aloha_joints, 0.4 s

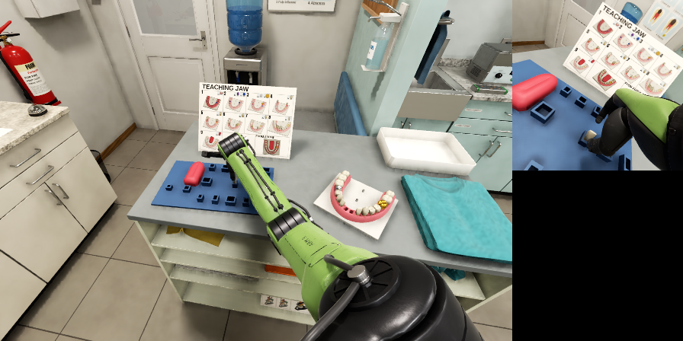R joints 37 24 69 -76 39, 641 -423 76, 3 4 -100, 68 -73 -1, 19, tips 15 23 124, 15 71 125, 6 44 74, -10 41 65. Torso joints 781. Base. Head -42 42. Camera 112 -57 663, 55 -50 -67, -67 -74 0
[0.639, 0.427, 1.207, -1.335, 0.675, 0.20, 0.015, 0.023, 0.124, 0.015, 0.071, 0.125, 0.006, 0.044, 0.074, -0.010, 0.041, 0.065, 0.781, 0.000, 0.000, 0.000, -0.732, 0.732]

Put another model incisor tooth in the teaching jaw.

[0.620, 0.417, 1.146, -1.254, 0.691, 0.21, 0.015, 0.023, 0.125, 0.015, 0.071, 0.125, 0.006, 0.044, 0.075, -0.010, 0.041, 0.065, 0.781, 0.000, 0.000, 0.000, -0.732, 0.732]
